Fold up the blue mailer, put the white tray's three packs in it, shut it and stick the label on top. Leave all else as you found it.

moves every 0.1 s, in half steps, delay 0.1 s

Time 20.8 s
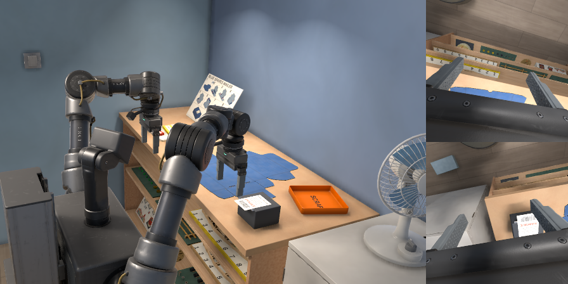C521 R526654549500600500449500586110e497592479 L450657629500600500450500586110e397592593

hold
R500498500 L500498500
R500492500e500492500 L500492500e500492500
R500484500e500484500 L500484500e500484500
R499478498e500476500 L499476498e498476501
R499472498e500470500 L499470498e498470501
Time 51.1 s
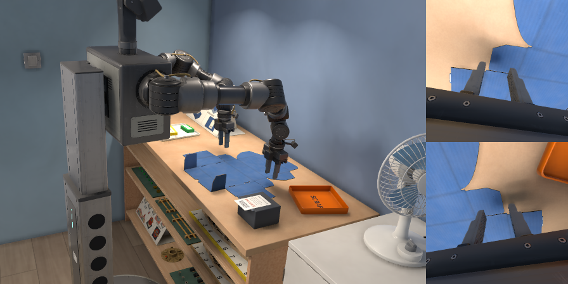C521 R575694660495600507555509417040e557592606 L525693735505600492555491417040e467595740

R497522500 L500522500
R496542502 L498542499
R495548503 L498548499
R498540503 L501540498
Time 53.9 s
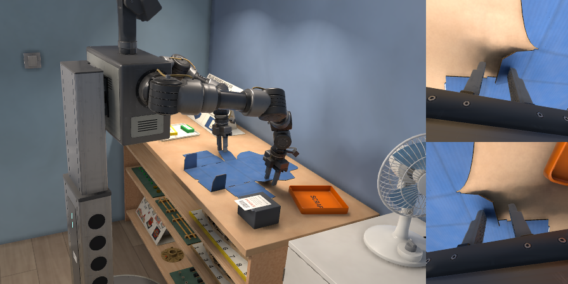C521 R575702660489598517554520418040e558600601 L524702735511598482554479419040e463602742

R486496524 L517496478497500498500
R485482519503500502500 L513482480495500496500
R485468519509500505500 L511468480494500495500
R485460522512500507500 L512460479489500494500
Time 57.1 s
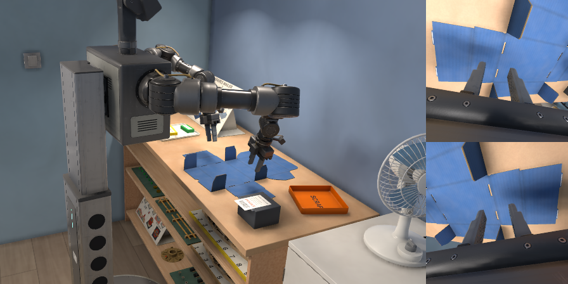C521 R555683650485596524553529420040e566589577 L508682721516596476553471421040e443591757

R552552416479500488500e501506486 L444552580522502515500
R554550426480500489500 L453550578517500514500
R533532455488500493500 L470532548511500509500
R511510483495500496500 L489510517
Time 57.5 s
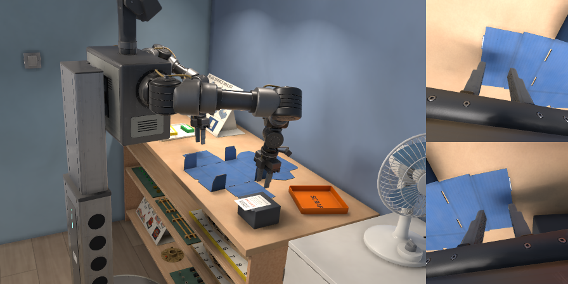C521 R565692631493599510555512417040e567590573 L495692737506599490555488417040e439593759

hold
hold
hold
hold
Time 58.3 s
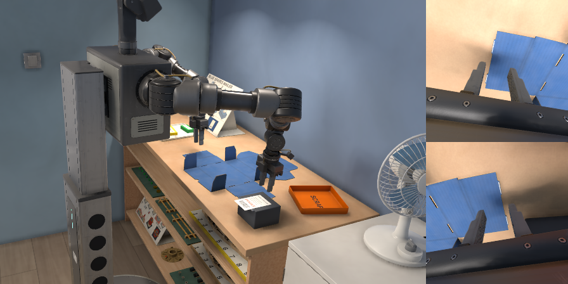C521 R566694629495600507555509417040e567590573 L493693740505600492555491417040e439593759

hold
R499520502 L500520497
R499540504 L500540497
R499548504 L500548497
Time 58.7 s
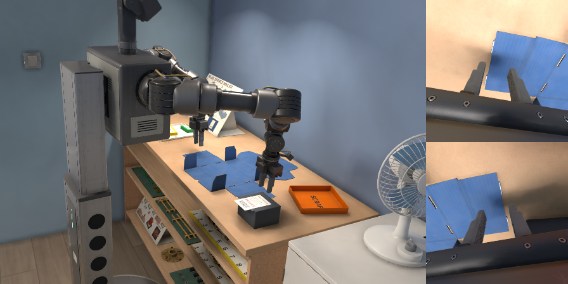C521 R566696630495600507555509417040e566591574 L493696739505600492555491417040e440594759

R500542503 L503540500
R497530500 L501530498
R496518502 L501518496
R495512503 L501512496
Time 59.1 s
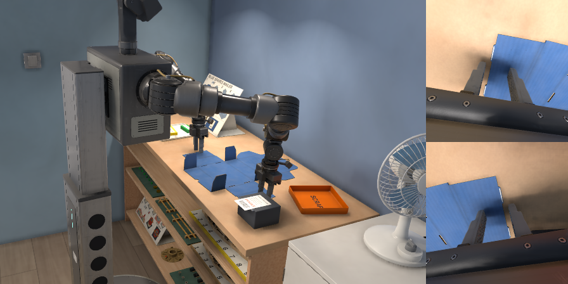C521 R566705631495600507555509417040e566598577 L494705739505600492555491417040e442601757

R498510503 L502508497
R498504506 L505504494
R495502509 L506502489
R493502512 L507502488
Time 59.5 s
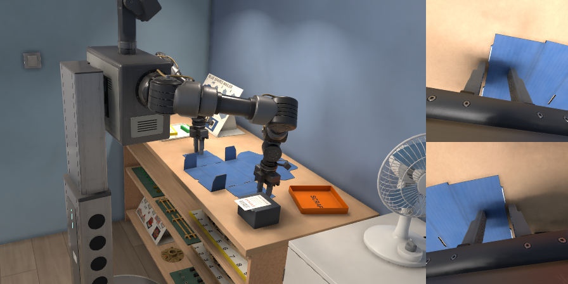C521 R565706631495600507555509417040e565599577 L494706738505600493555491417040e442601757

R490500515 L507500488
R493494512 L506494492
R494486511 L506486492
R493472512 L507472488498500499500e507478501
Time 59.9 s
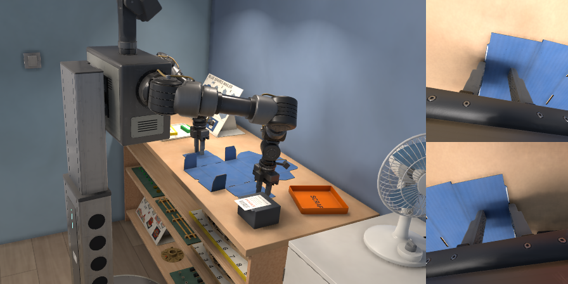C521 R564705632496600506555507417041e565599579 L495705737504600493555492417041e444602756

R489460517 L511460483
R480450528 L520450472
R473444540 L527444460
R465452554e497470536 L537452447
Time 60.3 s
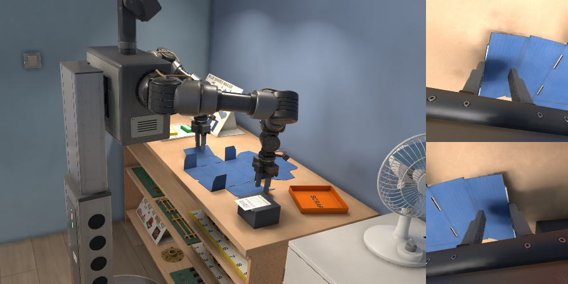C521 R563696635496600506555507417042e566594579 L497696734503600495556494417041e445596756

R465468554 L536470449
R488500518 L512502484
R520530472506498505500 L481532531492500497500
R540536440511500509500 L463538560488500493500
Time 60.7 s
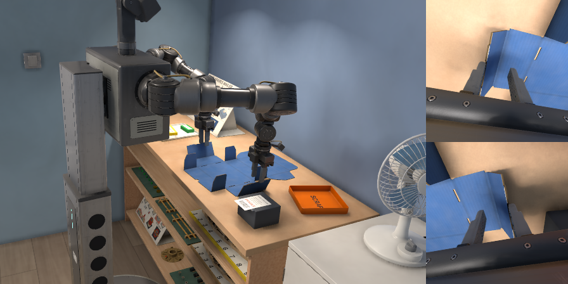C521 R560691640496600506555507417041e565589585 L500690730504600494556493417040e449592754

R545532434514500511500 L456532568485500490500
R531538455514500508500 L469538545487500490500e443520523
R504550488512500507500 L491550508489500491500
R491540511509500505500 L507540488492500494500
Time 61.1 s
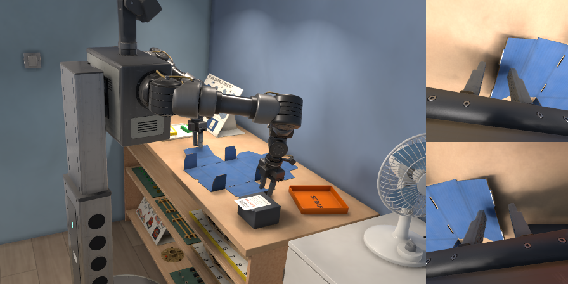C521 R566701629489598516554520418040e566597568 L493701740511598484554480418040e435599761

R487518523505500504500 L516518480495500496500
R484498526503500502500 L517498475495500496500
R483486525505500504500 L516486474495500496500
R478468528508500503500 L518468471495500496500
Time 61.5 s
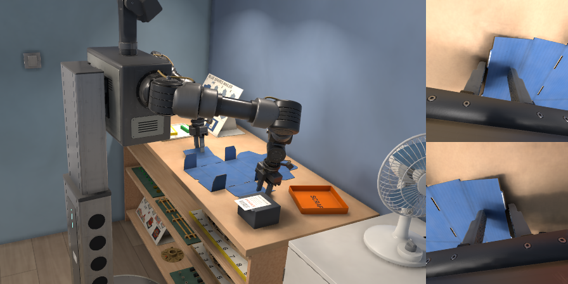C521 R564702634487597519554523419040e566599570 L496703736513597480554476419040e436601760

R475454534508500503500e502474507 L524452463494500495500
R473446540506500505500 L528444458491500495500
R471440543508500506500 L529442457491500495500
R470438548508500506500 L532440454491500495500
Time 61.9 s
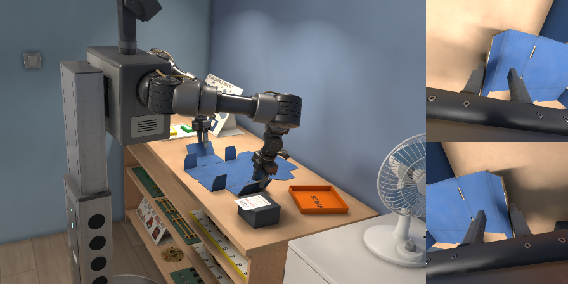C521 R558690643483595525553530421040e566593571 L502690727517595475553470421040e438596760

R467438551508500506500 L534438448492500494500
R462438557509500505500 L538438443494500495500
R458444559509500505500 L540442440492500497500
R455458566508500506500 L545458434491500495500
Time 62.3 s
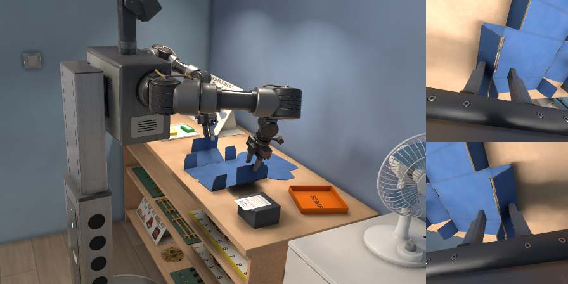C521 R550677655480593531552537423040e566588576 L510677714520593470552464423040e443591758

R453478572508500506500e493496553 L546480429492500494500
R450498575508500506500 L547498428492500494500
R456502568508500503500 L545502434491500495500
R473466540506500502500 L528464458e527482486
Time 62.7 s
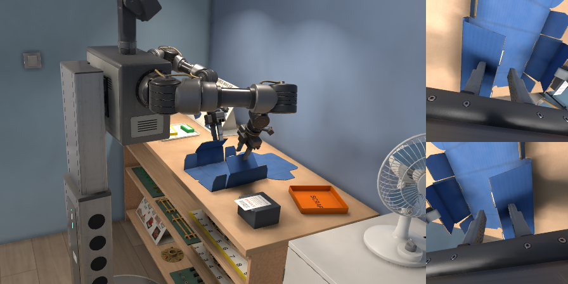C521 R539675670476590535550543425040e564589588 L520675699524590464550457425040e452593752

R493424509503502502540 L506426487498498499540e500452503
R497438488498514506540 L484438500500486503540e486458512
R497482478491528511540 L468478505501474508540e482486513
R498512480489532514533 L464502510501468511534e482500513
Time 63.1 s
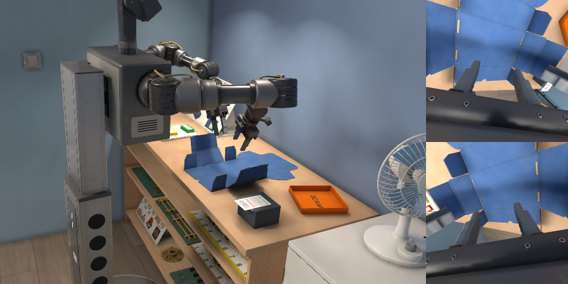C521 R538664670476590537543544421064e564584586 L519664698525591466556458429065e451586753

R498520486492534514500 L468506511501466511500
R495522496492534514500 L470504509503466510500
R491520505490534513500 L465502505504466511500
R487518513490534513500 L462502506503466512500
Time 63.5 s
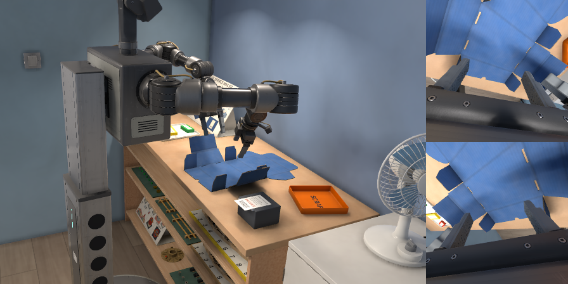C521 R537669668476590536513540409090e565589585 L511665700525593475578465448092e447586756

R488518516492534514500 L464502507501466511500
R491518518492534514500 L465504508501468511500
R492518519490534513500 L467504507503468512500
R491516518490534513500 L466504504503466512500
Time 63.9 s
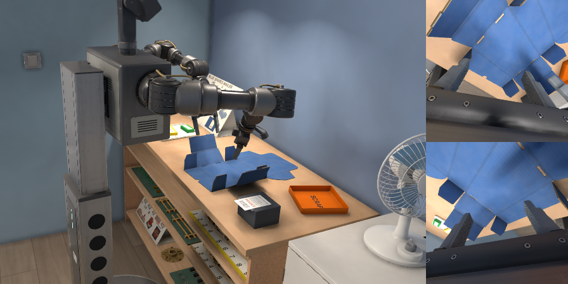C521 R535672671476590536489535407090e564592587 L504666701523595481590471466092e446585756

R489516517492532514500 L466506504503466510500
R492516517492532514500e493512518 L466510501503466510500
R491516518490534513500 L467516497503466512500
R491516518490534513500 L473520492503468512500
